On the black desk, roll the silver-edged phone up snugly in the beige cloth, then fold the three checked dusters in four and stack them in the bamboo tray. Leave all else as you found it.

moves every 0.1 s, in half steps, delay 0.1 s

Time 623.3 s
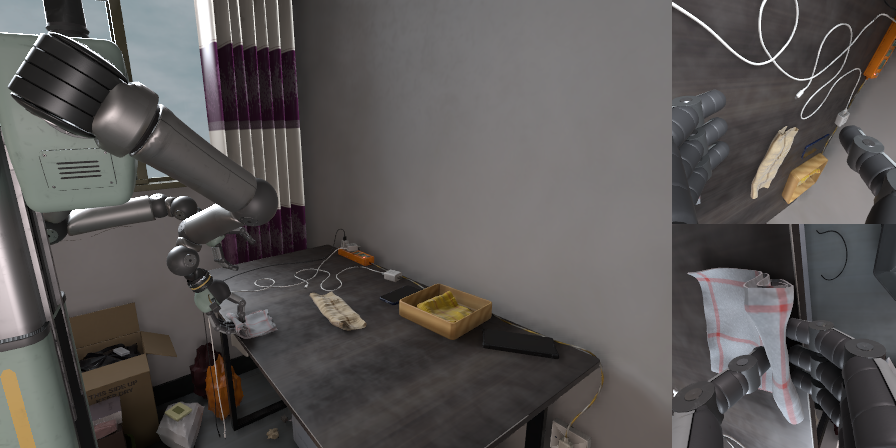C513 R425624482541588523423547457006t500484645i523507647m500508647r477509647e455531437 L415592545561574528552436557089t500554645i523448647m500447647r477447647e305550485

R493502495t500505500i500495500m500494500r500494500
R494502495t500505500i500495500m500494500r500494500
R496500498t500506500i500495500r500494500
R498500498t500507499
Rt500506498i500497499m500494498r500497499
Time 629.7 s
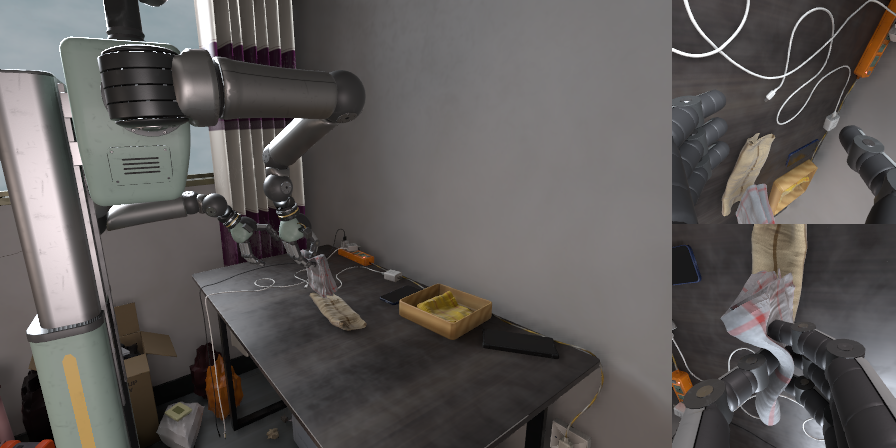C513 R479586502527594520423533446000t500488646i523498646m500507649r477497645e503480444 L438593556561575527552436557089t500554645i523448647m500447647r477447647e326550496

hold
hold
hold
hold
hold
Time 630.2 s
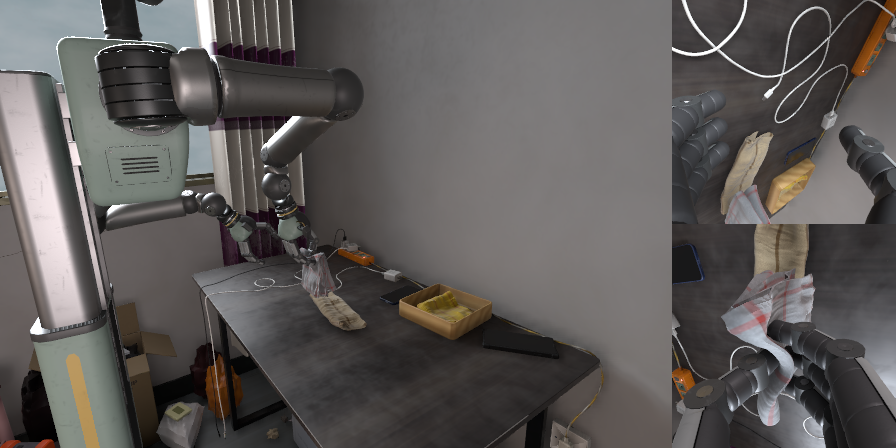C513 R477585501528594520423534446000t500488646i523498646m500507649r477497645e503480444 L436592555561574528552436557089t500554645i523448647m500447647r477447647e326550495

hold
hold
hold
hold
hold
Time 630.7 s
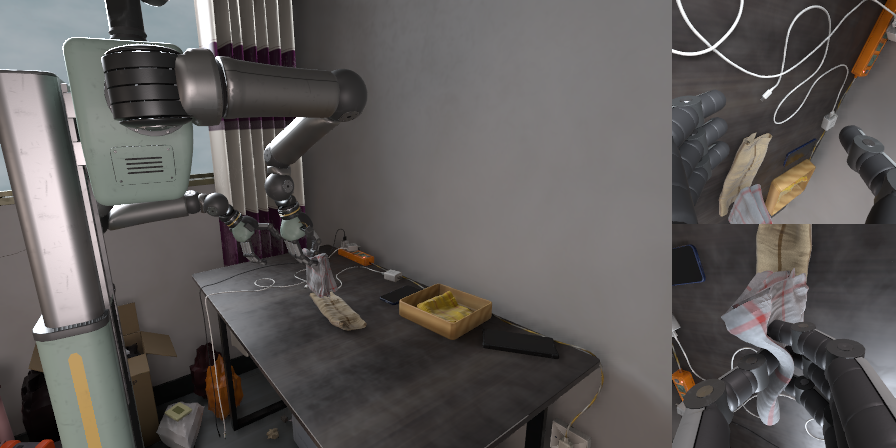C513 R477585501528594520423534446000t500488646i523498646m500507649r477497645e503480444 L436592555561574528552436557089t500554645i523448647m500447647r477447647e326550495

hold
hold
R503498494
R507496493
R513496491
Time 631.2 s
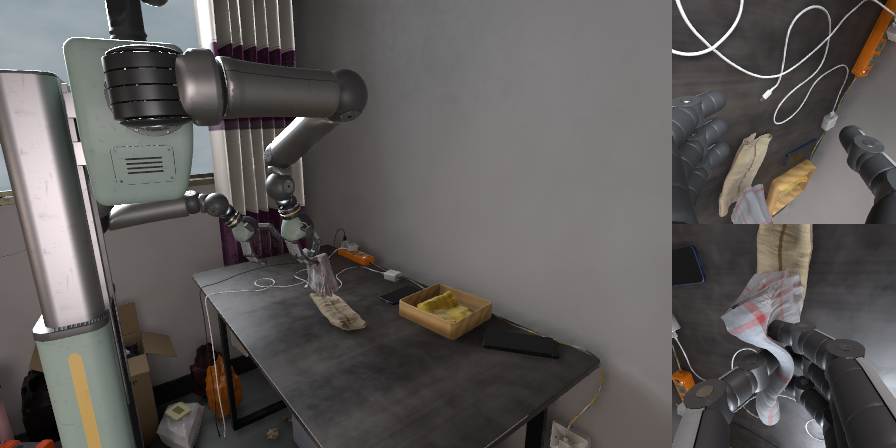C513 R479585501528594520423534446000t500488646i523498646m500507649r477497645e503480443 L437592556561574528552436557089t500554645i523448647m500447647r477447647e326550496

R519496488
R524494485
R528492485502498498500
R534492484
R538492480
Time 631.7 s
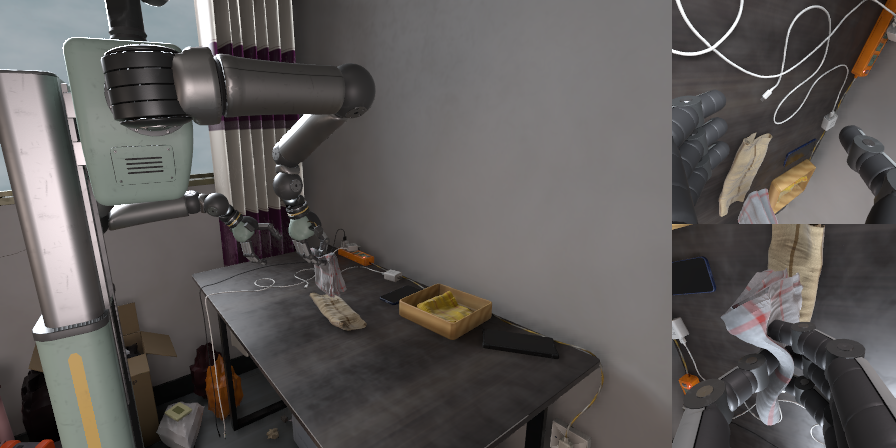C513 R486583498528594521424535445000t500488646i523498646m500507649r477497645e507478437 L437592555561574528552436557089t500554645i523448647m500447647r477447647e326550496

R545492479500500498500
R549492479
R553492480502498498500
R557490480
R554490482502498498500
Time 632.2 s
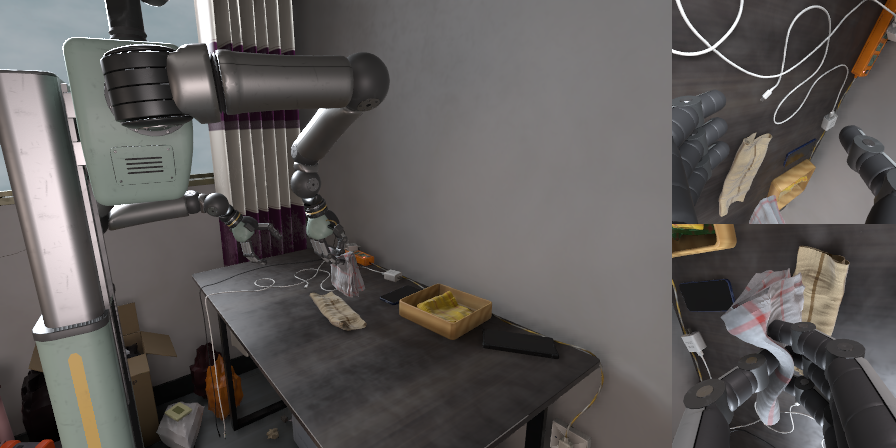C513 R500582493529593522425536445000t500488646i523498646m500507649r477497645e513476425 L437592555561574528552436557089t500554645i523448647m500447647r477447647e326550496

R554492482
R556492484500500498500e510488467
R556492486502500496500e508486469
R556492488502498496500
R556494488
